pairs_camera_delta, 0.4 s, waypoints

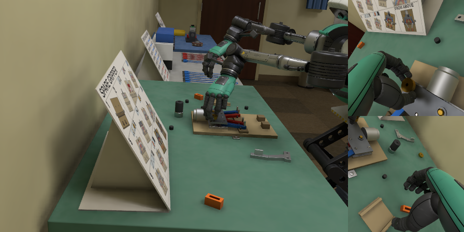R 181 -172 1418, -5 93 36, -86 14 -48, 67, tips 15 6 125, 21 88 126, 4 88 126, -12 88 122, -28 90 109. L 131 -3 1162, -5 94 35, 58 -26 77, 27, tips 15 -26 125, 23 -68 126, 7 -67 126, -10 -40 66, -22 -40 59. Base. Camera 446, 5 -94 -35

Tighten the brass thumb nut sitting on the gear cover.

R: position x=+0 y=+0 z=+0 grip=-1 thumb thumb_x=+0 thumb_y=+1 thumb_z=+0 index index_x=+0 index_y=-1 index_z=+0 middle middle_x=+0 middle_y=+0 middle_z=+0 ring ring_x=+0 ring_y=+0 ring_z=+0 | L: position x=+1 y=+0 z=+1 rotation rx=-1.5 ry=+21.6 rz=+8.1 grip=-19 thumb thumb_x=+2 thumb_y=-16 thumb_z=-4 index index_x=+0 index_y=+10 index_z=-2 middle middle_x=-1 middle_y=+9 middle_z=-3 ring ring_x=+0 ring_y=+0 ring_z=-3 little little_x=+1 little_y=+0 little_z=-2 | base forward=+0 left=+0 turn_left=+0.0
